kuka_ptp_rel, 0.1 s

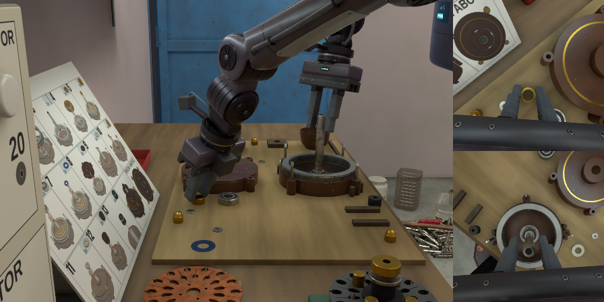R joints 109 22 -111 126 -61 -6 -33, 369 -2 974, 18 18 -97, 71 -71 0, 32. L joints 92 31 -119 82 -36 2 -82, 609 102 873, 31 -31 -90, -71 -70 0, 24. Torso joints 761. Base. Camera 552 954 1214, 0 -96 -29, -100 0 0

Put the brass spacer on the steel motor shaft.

R: GRIP(32.4)
L: GRIP(15.9)
